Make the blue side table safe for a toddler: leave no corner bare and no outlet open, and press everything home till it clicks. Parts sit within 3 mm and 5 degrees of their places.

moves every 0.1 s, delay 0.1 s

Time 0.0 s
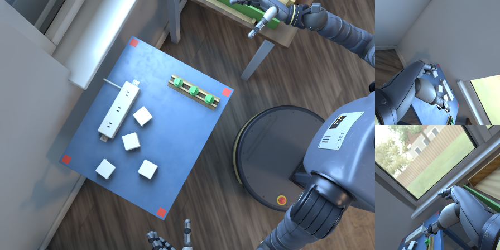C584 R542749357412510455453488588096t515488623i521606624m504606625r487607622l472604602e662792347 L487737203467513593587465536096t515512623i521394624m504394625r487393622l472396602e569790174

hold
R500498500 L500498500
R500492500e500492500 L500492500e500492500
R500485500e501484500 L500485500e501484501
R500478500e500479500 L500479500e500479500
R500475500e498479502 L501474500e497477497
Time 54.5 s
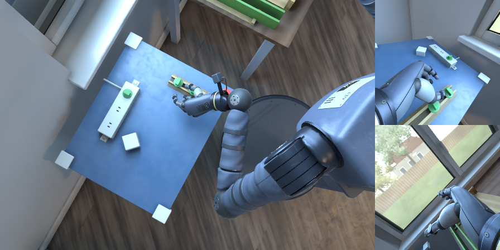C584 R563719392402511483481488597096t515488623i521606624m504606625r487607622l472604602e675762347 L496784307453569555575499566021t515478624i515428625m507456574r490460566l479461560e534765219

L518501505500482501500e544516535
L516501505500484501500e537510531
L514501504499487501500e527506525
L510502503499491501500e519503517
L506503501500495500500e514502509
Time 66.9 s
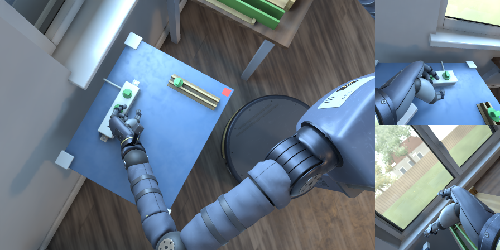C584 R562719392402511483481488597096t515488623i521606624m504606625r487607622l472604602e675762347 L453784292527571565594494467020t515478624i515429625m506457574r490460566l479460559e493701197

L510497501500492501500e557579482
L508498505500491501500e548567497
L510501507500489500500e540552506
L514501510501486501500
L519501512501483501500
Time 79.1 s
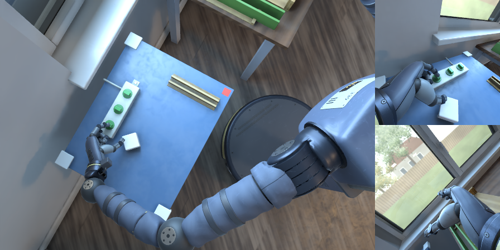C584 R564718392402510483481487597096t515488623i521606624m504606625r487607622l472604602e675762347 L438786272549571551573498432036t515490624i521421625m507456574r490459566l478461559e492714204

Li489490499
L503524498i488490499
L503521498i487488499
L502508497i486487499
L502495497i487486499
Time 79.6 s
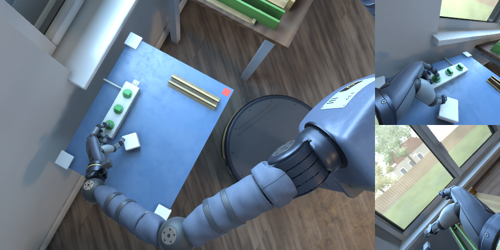C584 R564719392402510483481487597096t515488623i521606624m504606625r487607622l472604602e675762347 L438786273549571551573499431037t515490624i519421625m507456574r490459566l478461559e492714204

L501490497493501498500i488488498
L503490498493503501500
L506489500493505506500i498503500
L509492499492507509500i502508501
L509495499491509511500i503509501
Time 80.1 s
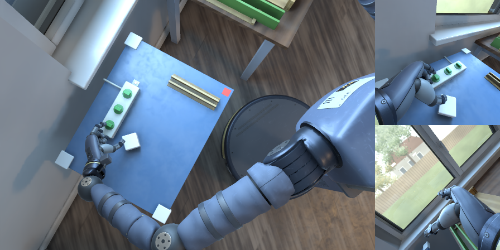C584 R563719392402511483481488597096t515488623i521606624m504606625r487607622l472604602e674762347 L440781271549577541570494429044t515490624i511406624m507456574r490459566l478461559e491703201

L508497499490511512500
L509498498491511513500i502503500
L510499498492510514500i501501500
L511499498492510514500
L510499499493511514500t500501500
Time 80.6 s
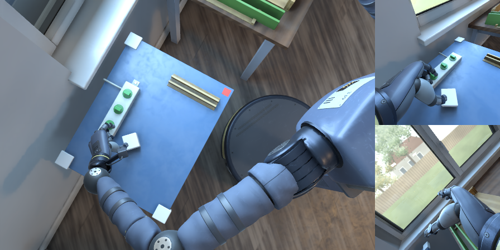C584 R563719392402510483481488597096t515488623i521606624m504606625r487607622l472604602e675762347 L444780270535592520557496418039t515490624i515416625m507456574r490459566l478461559e490691200

L510500498493511514500
L510501498493510514500
L510501498494510514500
L510502498495510514500
L509504498496509514500
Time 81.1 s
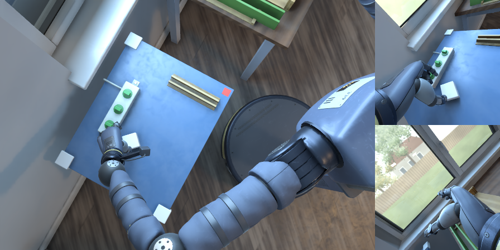C584 R563719392402510483481488597096t515488623i521606624m504606625r487607622l472604602e675762347 L449781268511599503540498409040t515491624i515416625m507456574r490459566l478461559e491680200

L508506498497508512500
L506509498498506508500
L504510499499504505500
L502507500
hold
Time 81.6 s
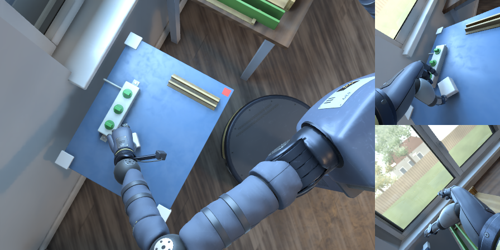C584 R563719392402510483481488597096t515488623i521606624m504606625r487607622l472604602e675762347 L452784267492600497528500404040t515491624i515416625m507456574r490459566l478461559e491678200

hold
hold
L500508499
L500514499
L501516500
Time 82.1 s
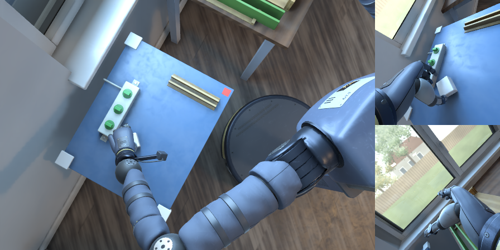C584 R563719392402510483481488597096t515488623i521606624m504606625r487607622l472604602e675762347 L452787267492600498528500404040t515491624i515416625m507456574r490459566l478461559e491680200

L500513500
L500508500
hold
hold
Lt500496500i500504500
Lt500495500i500505500
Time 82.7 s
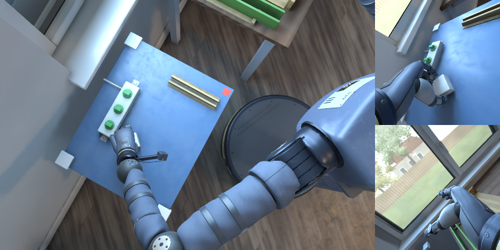C584 R563719392402510483481488597096t515488623i521606624m504606625r487607622l472604602e675762347 L452792267492600498528500404040t515491624i515416625m507456574r490459566l478461559e490685200

Li500505500
Lt500496500i500505500
Lt500497500i500505500
Lt500496500i500505500
Lt500497500i500503500
Lt501491499i501509499m500500498r500500498l500500499
Lt502484498i502515497m500500497r500500497l501500497
Lt501483498i502517497m500500497
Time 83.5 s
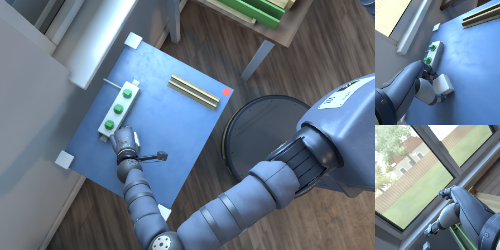C584 R563719392402510483481488597096t515488623i521606624m504606625r487607622l472604602e675762347 L452792267492600498528500404030t515485624i515424626m507456573r490459565l478461559e490685200

Lt501481497i502518496m500500497r500500497l501499497
Lm500500497r500500497
Lm500500497l500500498e497496505
Lm500500497r500500497l500500498
hold
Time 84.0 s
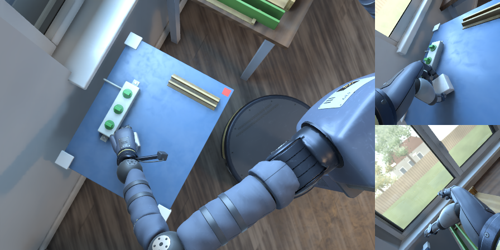C584 R563719392402510483481488597096t515488623i521606624m504606625r487607622l472604602e675762347 L452792267492600498528500404029t515484624i515425625m507456568r490460561l479460555e490684201

L500500500m500500497r500499497l500499498e498496504
Le496495507
hold
Lm500499498r499499499l500499498
L501498501e499496503
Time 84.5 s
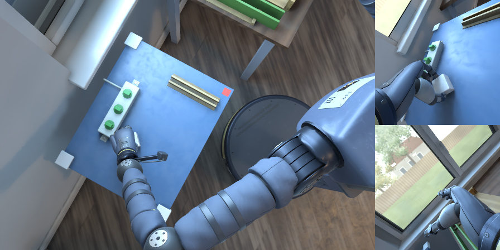C584 R563719392402510483481488597096t515488623i521606624m504606625r487607622l472604602e675762346 L452792267492600497528500404029t515484624i515425625m507456565r490459557l479459552e489682203

L503490502500499500500
L507483505500497500500r500499499
L517481513500494500500
L529485520500491500500
L538492526500488500500
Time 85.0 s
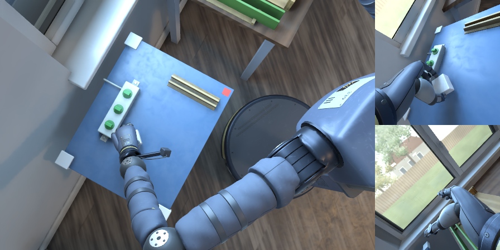C584 R563719392402510483481488597096t515488623i521606624m504606625r487607622l472604602e675762347 L455786269492600497532500405029t515484624i515425625m507455563r490457556l478458551e489676204

L541497530500486500500
L542500532500486500500
L541500532500487500500
L537500527500489500500e518584473
L532500522500490500500e527594479
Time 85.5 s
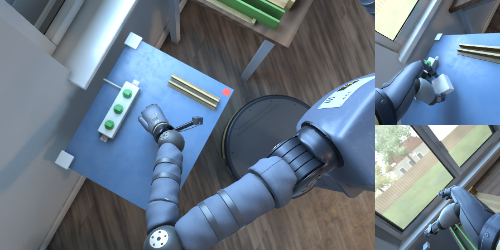C584 R563719392402510483481488597096t515488623i521606624m504606625r487607622l472604602e675762347 L477784285493600496554500416029t515484624i515425625m507455563r490457556l478458551e489687202

L533500524500491500500
L538500528500490500500
L542500531500489500500
L544500531499490500500
L545500528499490500500
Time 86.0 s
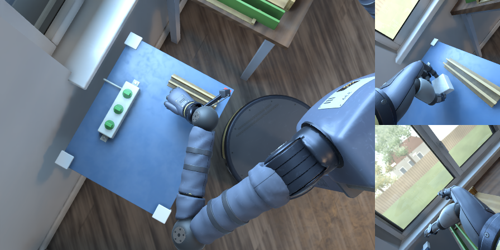C584 R563719392402511483481488597096t515488623i521606624m504606625r487607622l472604602e675762347 L497784299494600494569500428029t515484624i515425625m507455563r490457556l478458551e503734203

L546500525500490500500
L548501521500490500500
L550502514500490500500e533535540
L548503507500490500500e533527532
L542506502500490500500e532520523
